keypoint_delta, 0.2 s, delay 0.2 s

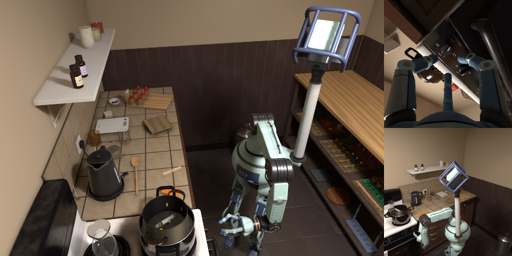R 131 1203 853, -99 -1 -14, 13 35 -93, 46, tips 0 -31 147, 27 15 147, -27 15 147. Base. Camera 2034, -1 57 82, 100 2 0

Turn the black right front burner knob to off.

R451500494499498505501501496t500500500i501500500m500500500 B500500500
